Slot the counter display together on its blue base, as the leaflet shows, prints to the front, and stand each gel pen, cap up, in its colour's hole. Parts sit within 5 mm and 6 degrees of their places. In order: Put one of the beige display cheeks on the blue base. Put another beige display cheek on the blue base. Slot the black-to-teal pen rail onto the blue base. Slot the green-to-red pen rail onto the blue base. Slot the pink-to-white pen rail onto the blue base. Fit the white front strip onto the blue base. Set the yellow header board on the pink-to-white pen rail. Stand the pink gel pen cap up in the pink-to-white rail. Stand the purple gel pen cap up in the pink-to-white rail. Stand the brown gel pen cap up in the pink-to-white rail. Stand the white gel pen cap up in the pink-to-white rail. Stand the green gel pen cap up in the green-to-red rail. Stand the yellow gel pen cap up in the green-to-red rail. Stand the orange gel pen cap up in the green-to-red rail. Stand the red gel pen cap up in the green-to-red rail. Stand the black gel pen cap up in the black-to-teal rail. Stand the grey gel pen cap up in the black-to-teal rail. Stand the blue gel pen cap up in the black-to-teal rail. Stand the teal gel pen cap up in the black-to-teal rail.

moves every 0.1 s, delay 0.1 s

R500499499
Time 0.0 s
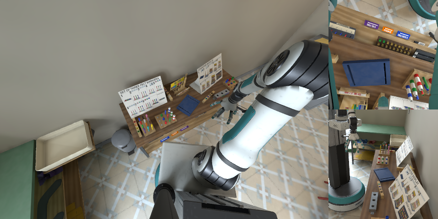C560 R610684351500600500400500509158t500410647i585472647m553573647r447573647l415472647e576543295

Ri502499499l498499499
Ri510497495l490497495
Ri519494489l481494489
Ri518494489l482494489
Ri516495489l484495489
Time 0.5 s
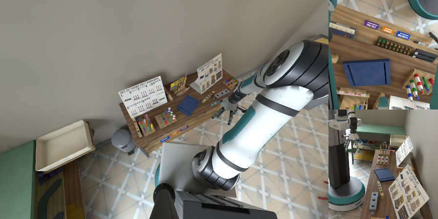C560 R610684351500600500400500509158t500410647i594469643m553573647r447573647l406469643e576543295

Ri512496491l488496491
hold
hold
hold
R500496498t500504500m498497500r502497500
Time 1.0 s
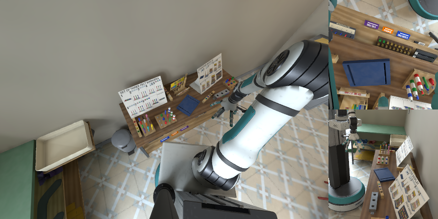C560 R610684351500600500400500509158t500410647i613463629m553573647r447573647l387463629e576543295

R500492499t500507500m496494500r504494500
R500487499t500510500m494492500r506492500
R500484499t500510500m494492500r506492500
R500485498t500509500m494492500r506492500
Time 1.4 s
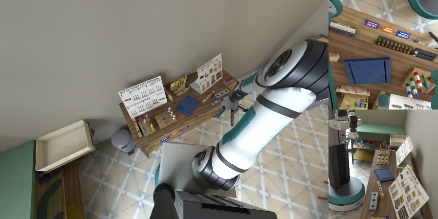C560 R610680351500600500400500509146t500419647i613463629m548565647r452565647l387463629e575542293

R500489499t500507500m494491500r506491500
Rt500505500m494491500r506491500
Rt500505500m494491500r506491500
Rt500506500m493491500r507491500
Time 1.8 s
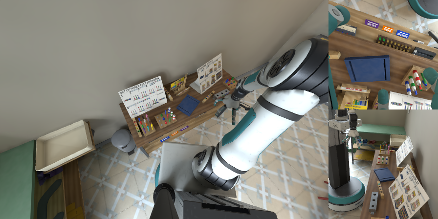C560 R610676351500600500400500509123t500428647i613463629m540555647r460555647l387463629e573540291

Rt500507500m493491500r507491500
Rt500508500m493491500r507491500
Rt500508500m493491500r507491500
R500498498t500508500m493491500r507491500
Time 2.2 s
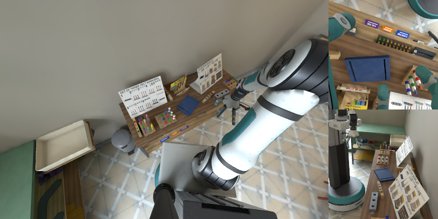C560 R610676351500600500400500509100t500437647i613463629m532545647r468545647l387463629e573540291

Rt500508500m493491500r507491500
R500499498t500508500m493490500r507490500
Rt500510500m493490500r507490500
Rt500510500m493490500r507490500
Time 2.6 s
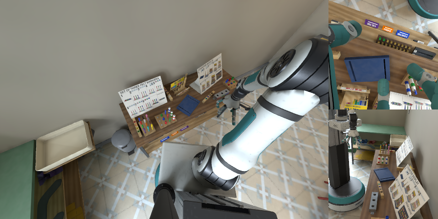C560 R610676351500600500400500509075t500447647i613463629m524534647r476534647l387463629e573540290

Rt500511500m493490500r507490500
Rt500511499m493490499r507490499
R500503498t500511499m493490499r507490499e500504500
R500510498t500511500m496495500r504495500e500511499
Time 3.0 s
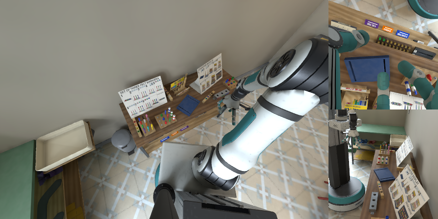C560 R610676351500600500400500509051t500459647i613463629m517524647r483524647l387463629e573540290

R500517499t500511500m497496500r503496500e500518500
R500522499t500511500m497496500r503496500e501521501
R500525499t500511500e502522503
R500523499t500503499m498497499r502497499e501521502
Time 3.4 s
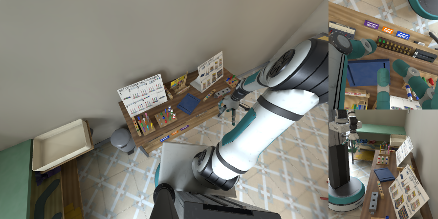C560 R610677351500600500400500509029t500474647i613463629m512517647r488517647l387463629e574539291

R500520499t500508496i498501502m494492496r506492496l502501502e500520500
R500518499t500514492i495502505m491488492r509488492l505502505e500520499
R500519498t500501501i500500499m501501501r499501501l500500499e500520500
R500519498t500498504i502499498l498499498e500520500
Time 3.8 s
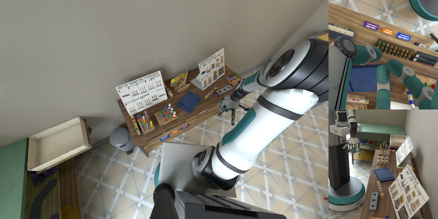C560 R610678351500600500400500509007t500486641i610464632m507508643r493508643l390464632e574539291

R500519499t500496503i502499498m501503502r499503502l498499498e500520499
R500519499t500499502i502499498m502504502r498504502l498499498e500521500
R500519499e500520499
R500515499t500499501e498519497
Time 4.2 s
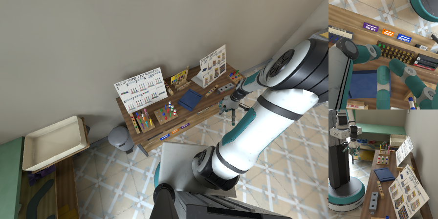C560 R610678351500600500400500509017t500482646i612463630m509513646r491513646l388463630e574541291

R500509499m501501500r499501500e498514496
R500502499
hold
hold
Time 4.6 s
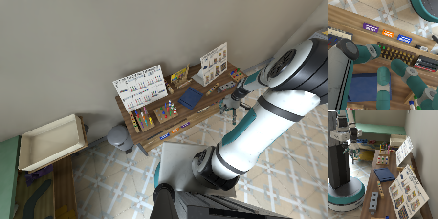C560 R610675351500600500400500509021t500481647i613463629m511515647r489515647l387463629e573540290

hold
hold
B501498502
B505492510
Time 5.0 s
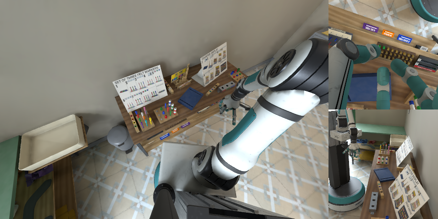C560 R610676351500600500400500509022t500481647i613463629m511515646r489515646l387463629e573540290

B511483521
B518474533
B524466543
B529459552
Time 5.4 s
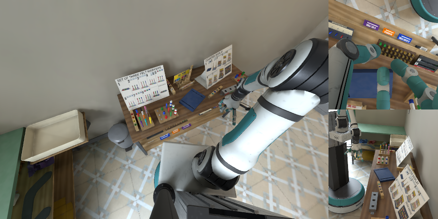C560 R610675351500600500400500509022t500481647i613463629m511515646r489515646l387463629e573540290

B533454560
B536450565
B538448568
B539447570
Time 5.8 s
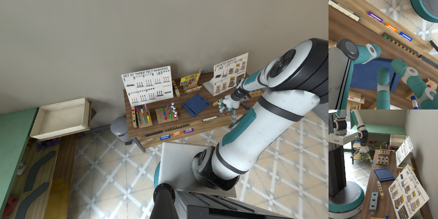C560 R610676351500600500400500509022t500481647i613463629m511515646r489515646l387463629e571540289

B538448569
B536451565
B533455560
B528460553
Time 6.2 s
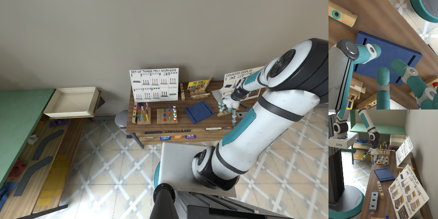C560 R609676351500600500400500509022t500481647i613463629m511515646r489515646l387463629e572540291

B523466544
B518474533
B512483522
B505492510
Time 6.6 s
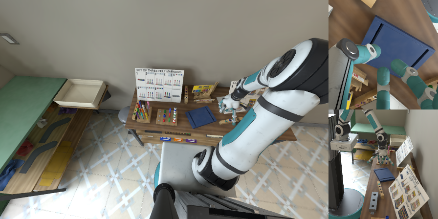C560 R609676351500600500400500509022t500481647i613463629m511515646r489515646l387463629e571540289

hold
hold
hold
hold
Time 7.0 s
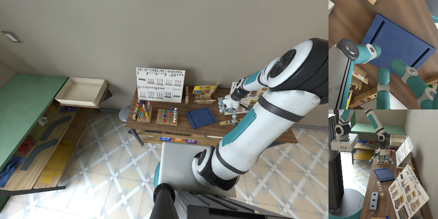C560 R610676351500600500400500509022t500481647i613463629m511515646r489515646l387463629e573540290

hold
hold
hold
R500493499
R500486500500501500500
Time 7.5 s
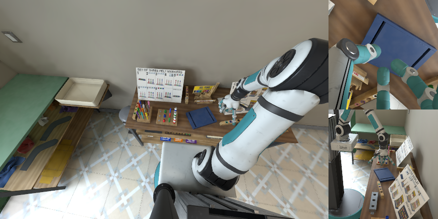C560 R610676351500600500400500509022t500481647i613463629m511515646r489515646l387463629e573540290

R501480505500503500500
R502477511500507500500
R502479520500512500500
R503483529500517500500
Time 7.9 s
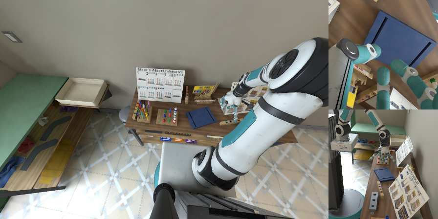C560 R610668354500600500401500515022t500481647i613463629m511515646r489515646l387463629e571538288

R506486540500523500500
R507485549500528500500
R507485554500531500500
R508485556501532500500
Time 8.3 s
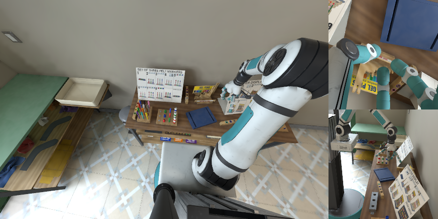C560 R612661371500600499412501547022t500481647i613463629m511515646r489515646l387463629e573542296

R508485556501532500500
R508484555501532500500
R507485554501532500500
R507487552501530500500
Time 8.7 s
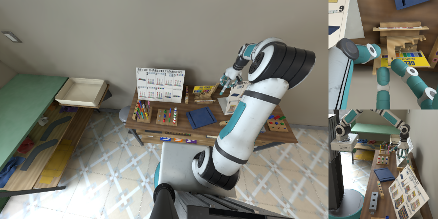C560 R615655396500600499444501583022t500481647i613463629m511515646r489515646l387463629e577554310

R506496547501527500500
R506506542501525500500
R505516534501520500500
R503529521501512499500
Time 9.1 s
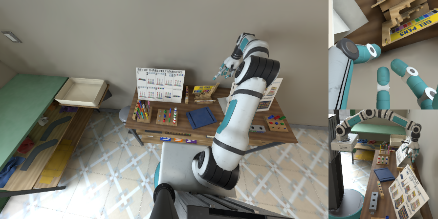C560 R618653417500600499484501599022t500481647i613463629m511515646r489515646l387463629e580572325

R501537509501506499500
R501539502
R500534499
R500524499
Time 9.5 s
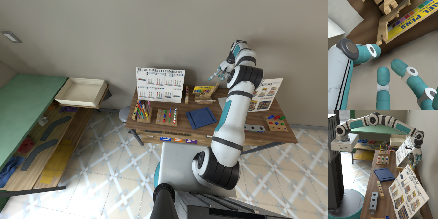C560 R619668423500600499496501600022t500481647i613463629m511515646r489515646l387463629e582584331

R500513499
hold
R500500498
hold
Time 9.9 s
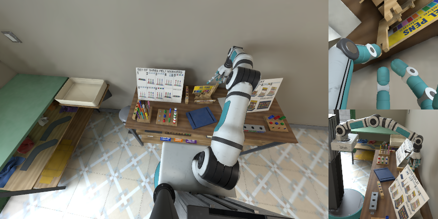C560 R619676423500600499496501600022t500481647i613463629m511515646r489515646l387463629e582587332

hold
R500505499501499501500
R501513499
R501522499
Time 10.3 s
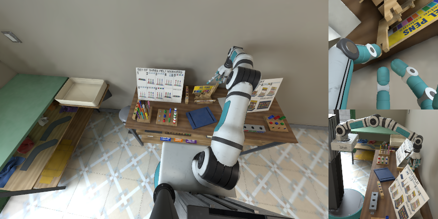C560 R619677423500600500495500600022t500481647i613463629m511515646r489515646l387463629e583587332

R500526500
R500528499
R500526499
R500520498
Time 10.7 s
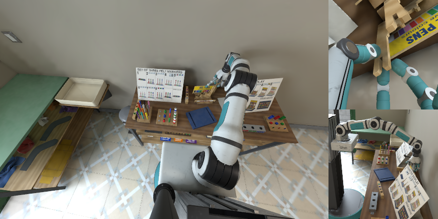C560 R619688423499600500495500600022t500481647i613463629m511515646r489515646l387463629e583592333

R499512499
R499505499
hold
hold
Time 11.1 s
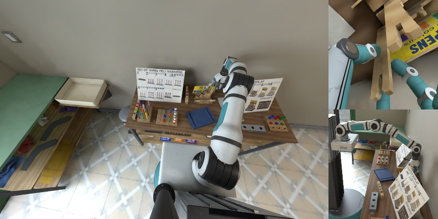C560 R619694423499600500495500600022t500481647i613463629m511515646r489515646l387463629e584596334

Rt500502500m499499500r501499500
Rt500505500m497496500r503496500
Rt500505500
Rt500505500m497496500r503496500
Rt500505500m497496500r503496500
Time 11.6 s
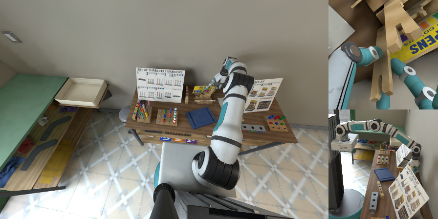C560 R619694423499600500495500600014t500486647i613463629m509512647r491512647l387463629e584596334

Rt500505500m497496500r503496500
Rt500505500m497496500r503496500
Rt500502500m496495500r504495500
Rt500504497i499501501m497497497r503497497l501500501
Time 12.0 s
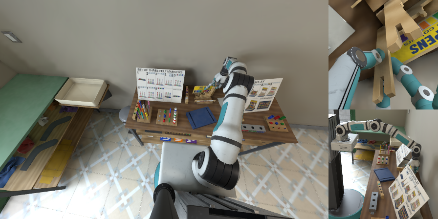C560 R619694423499600500495500600006t500490648i613463629m507509648r493509648l387463629e584596334

Rt500510493i495502504m494492493r506492493l505502504
Rt500516489i494502505m491489490r508489490l506502505
Rt500516490i494502505m492488491r508488491l506502505
Ri494502505l506502505
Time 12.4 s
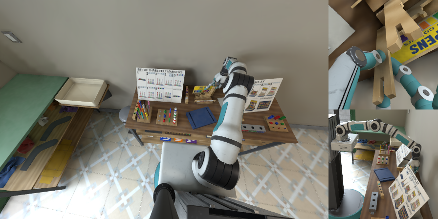C560 R619694423499600500495500600003t500491646i608465633m506508646r494508646l392465633e584596334

Ri494502505l506502505
Ri494502504l506502504
Ri494502504l506502504
Ri494502504l506502504
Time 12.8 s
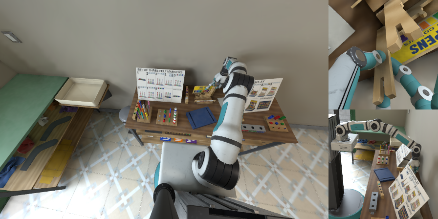C560 R619694423499600500495500600003t500491646i601467638m506508646r494508646l399467638e584596334

R500498499t500515490i493502504r507489492l506502504
R500493499i493502504l507502504
R500486498i493502504m493489492l507502504
R500473498
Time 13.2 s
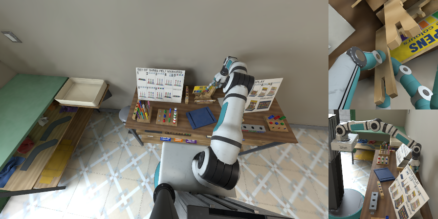C560 R619693423499600500495500600003t500491646i594469643m506508646r494508646l406469643e584595334

R500462499i496501502m494488492l504502502
R500455499
R498454498500499500500
R492456497500493500500
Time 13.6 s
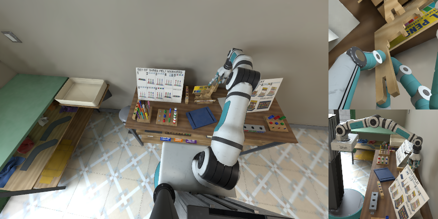C560 R619676423500600501495499600003t500491646i589471645m506508646r495508646l411471645e583587332

R483461495499485501500r505488493
R472477491499475502500
R464494488499467503500
R459504484498463503500
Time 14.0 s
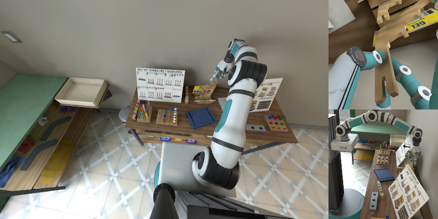C560 R610664421498600500466500594003t500491646i589471645m505508646r494508646l411471645e579577328

R458507479497463503500
R457508472497463503500
R457507466497463502500
R458507461497464502500
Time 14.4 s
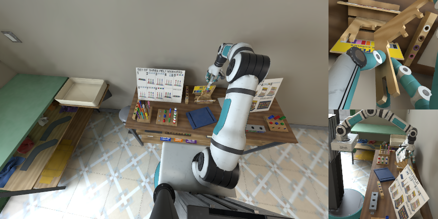C560 R591667410496600494421500561003t500491646i589471645m505508646r494508646l411471645e571566324

R459507458497466502500
R462506456497468501500
R464505454497470500500t500516489m495488492
R465506452497471500500
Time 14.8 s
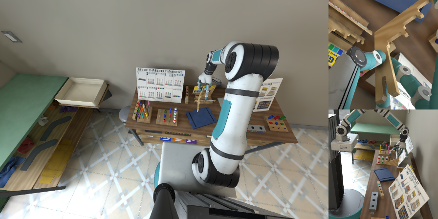C560 R574670392499599488401501514003t500491646i589471645m505508646r494508646l411471645e562554315

R466507452497473501500
R471512458497477501500
R478519467497482500500
R487525480498489500500
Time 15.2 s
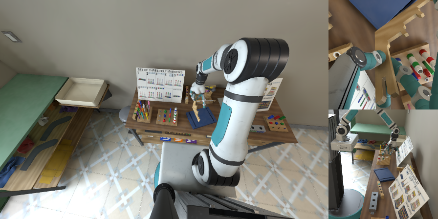C560 R561674375504599486402501479003t500492646i589471645m505508646r495508646l411471645e555546306

R495527492
R500522497500499500500
R502514499
R501506499
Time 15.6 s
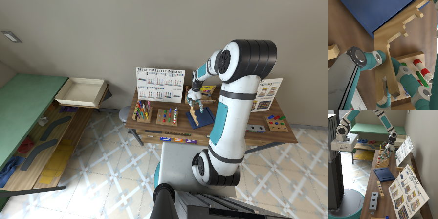C560 R558686369506599484405501469003t500492646i589471645m506508646r495508646l411471645e553549309

R501501499
hold
hold
hold
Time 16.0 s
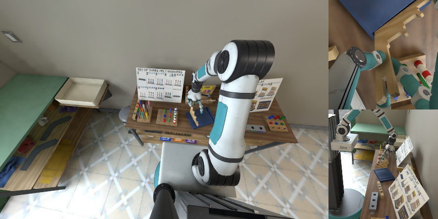C560 R558687369506599485405501469003t500492646i589471645m506508646r494508646l411471645e553549311

hold
hold
R501499500
hold
hold
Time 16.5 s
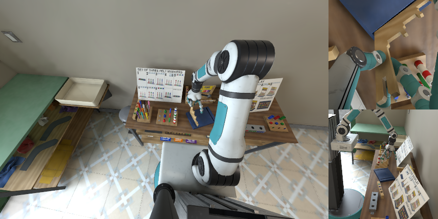C560 R558687369506599485405501469003t500492646i589471645m506508646r495508646l411471645e553549311

hold
R502500498500500501500t500517489m496488493r504488493
R502501498500500502500
R502503498500501503500
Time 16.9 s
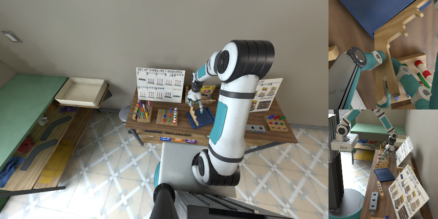C560 R558687369505599485405500469003t500492646i589471645m506508646r494508646l411471645e554550311

R502504498500501503500
R502505498
R501505498
R501504499
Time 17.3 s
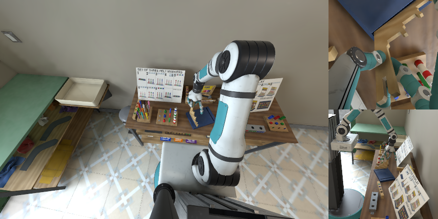C560 R558689369502599484405497470003t500492646i589471645m506508646r494508646l411471645e555550312

R500503501
R500503502
R499502503
R499501504
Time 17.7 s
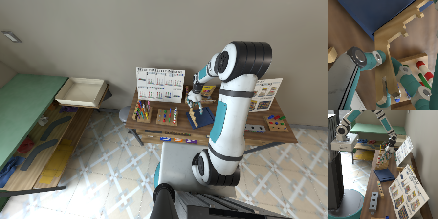C560 R558691370502599484405497470003t500492646i589471645m506508646r494508646l411471645e555552313

R499501504
R500502502
R501502499502500501500
R502503496503500501500
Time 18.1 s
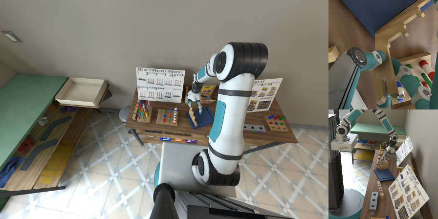C560 R558693371502599484405497470003t500492646i589471645m506508646r494508646l411471645e554553315

R502503495503500501500
R502502495503500501500
R503501494503500501500
R503501494502500501500
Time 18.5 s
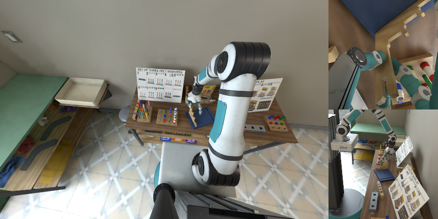C560 R558694370500599489405497470003t500492646i589471645m506508646r495508646l411471645e555552314

R502501495502500501500
R501500496
hold
hold
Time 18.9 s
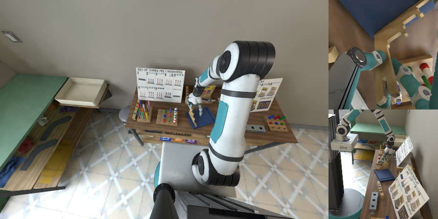C560 R559695369499600491405496470003t500492646i589471645m506508646r495508646l411471645e556551312

Rt500513491m498491495r503491495
Rt500505497m499497498r501497498
Rt500499500m500501500r499500500
hold
R501500499t500499500m501500500r499500500
Rm501500500r499501500
Rt500497499m502502499r499502499
Rt500493500i508498496m504505500r496505500l492497496
Rt500491500i513496492r496505500l487496492
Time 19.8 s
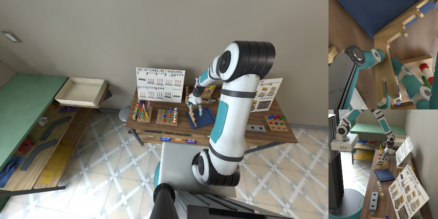C560 R559695368499600491405496470008t500489646i589471645m507510647r492510647l411471645e556551312

Rt500494501i515495490l484495490
Ri513496491l487496491
Ri509497493m501501500l490497493
Ri506498495l492497494
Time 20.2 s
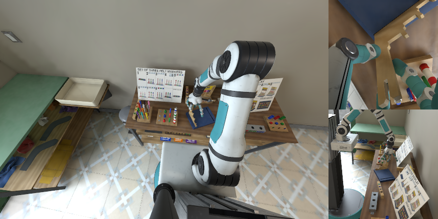C560 R559695368499600491405496470021t500481646i604466636m511515647r489515647l396466636e556551312

Ri505498496
Ri505499497
Ri502499498l499499499
Ri501500499l498499498
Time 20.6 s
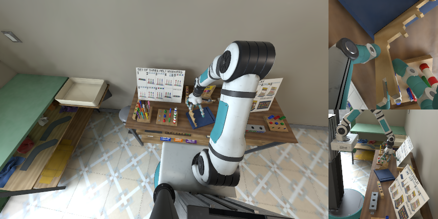C560 R559695369499600491405496470022t500480647i612464630m511515647r489515647l389464631e556551312

hold
R501496499i504499496l499500499
R501490499i504499496
R501480499
